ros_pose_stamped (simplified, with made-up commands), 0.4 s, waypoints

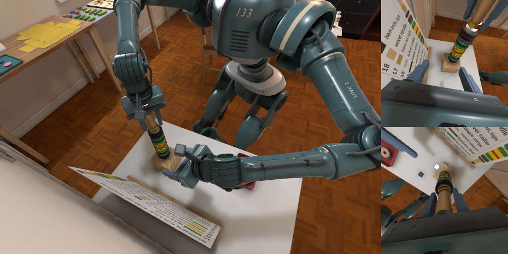R 490 60 278, 0 0 -100, 98 -22 0, 40. L 497 189 221, 27 -75 -61, -94 -34 0, 74. Base. Camera 580 454 728, -31 -53 -79, -80 59 -8
right_pose: {position: {x: 0.4897, y: 0.0596, z: 0.2783}, orientation: {x: 0.781, y: 0.624, z: -0.001, w: 0.001}}
right_gripper: {position: 0.0397}
left_pose: {position: {x: 0.4975, y: 0.1888, z: 0.2209}, orientation: {x: 0.733, y: -0.516, z: 0.364, w: 0.253}}
left_gripper: {position: 0.0742}
base: {forward: 0.0000, left: 0.0000, turn_left: 0.000}

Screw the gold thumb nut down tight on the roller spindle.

right_pose: {position: {x: 0.4887, y: 0.0596, z: 0.2769}, orientation: {x: 0.605, y: 0.796, z: 0.000, w: 0.001}}
left_pose: {position: {x: 0.4975, y: 0.1888, z: 0.2207}, orientation: {x: 0.733, y: -0.516, z: 0.364, w: 0.253}}
base: {forward: 0.0000, left: -0.0001, turn_left: 0.000}
